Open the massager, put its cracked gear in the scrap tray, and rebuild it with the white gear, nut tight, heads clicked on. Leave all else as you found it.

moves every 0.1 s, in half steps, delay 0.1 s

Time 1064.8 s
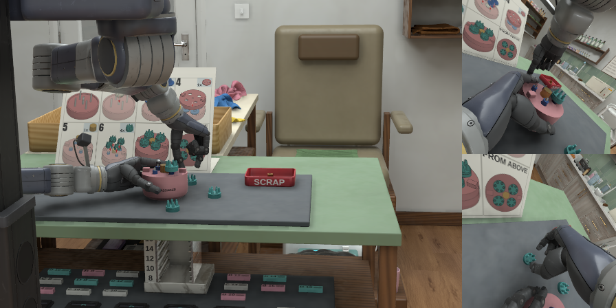C512 R474598704500600500579500561017t515525624i515569626m506543575r490541566l479539560e417531619 L461600676594525479473520406096t515510623i523395624m504398626r488400623l472403606e356588603

R501514498
R503530497
R503530497
R501524498
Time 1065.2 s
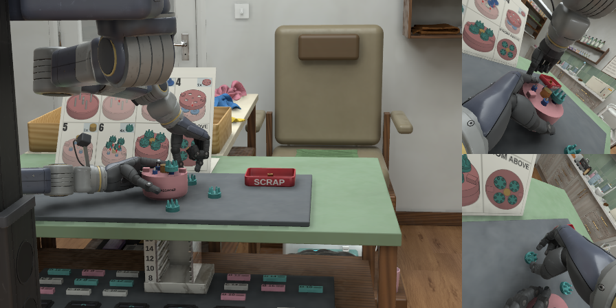C512 R474602703500600500579500561017t515525624i515569626m506543575r490541566l479539560e417533619 L461600676594525479473520406096t515510623i523395624m504398626r488400623l472403606e356588603

hold
hold
R501500498
R501500498t500504500i500495500
hold
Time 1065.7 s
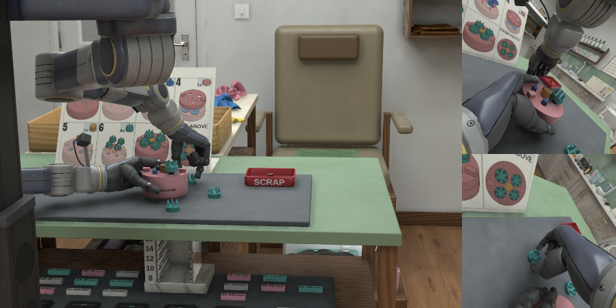C512 R474605703500600500579500561017t515525624i515569626m506543575r490541566l479539560e418535619 L461600676594525479473520406096t515510623i523395624m504398626r488400623l472403606e356588603

Rt500504500i500494500
Rt500504500i500494500
Ri500494500
Rt500504500i501493500
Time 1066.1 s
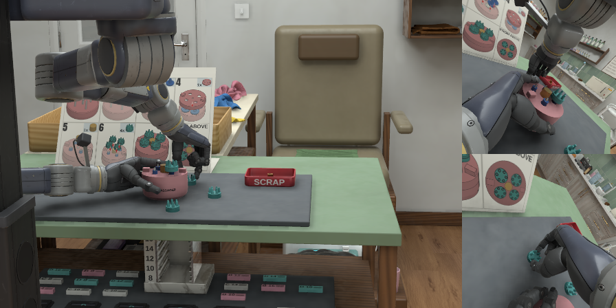C512 R474605703500600500579500561010t515529624i515564626m506543575r490541566l479539560e418535619 L461600676594525479473520406096t515510623i523395624m504398626r488400623l472403606e356588603

Rt500499500i501492499
Rt500505499i501492498m500500499l500500499 Lt498488502i495506502m501512500r501503500
Rt502515495i503485494m500500497r500500498l500500498
Rt503526491i504479491r500500497l501500497
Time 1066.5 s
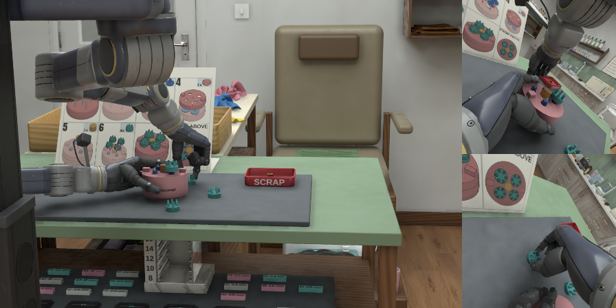C512 R474605703500600500579500561009t515527625i515560626m506543574r490541566l478539560e418535619 L461600676594525479473520406096t515510623i523394624m505398626r488399623l472403606e356588603

Rt503527490i504478490m500500497
Ri503478490m500500497r500500497l501501497
Rt503525491i503477490m500500497r500500497 Lr501505501
Rt504523492m500500497l500500498
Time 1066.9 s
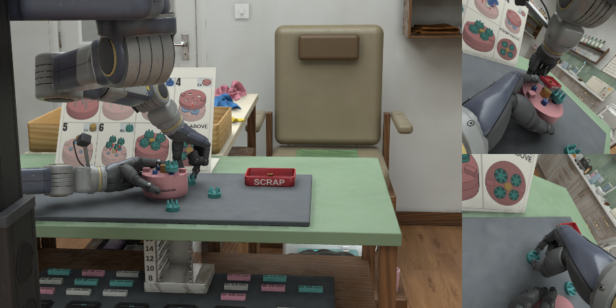C512 R474605703500600500579500561005t514531624i519559626m507543571r490540563l479539557e418535619 L461600676594525478473520406096t515510623i523394624m505398626r488399623l472403606e356588603

Rt506523492m500500497r500500497l500500498
R502496499t505515496i502485495m500500497l500500498
R502488499t504512497i502489496m500500497r500501497l500501498
R499468496500498500500t502513497m500500497l500501498
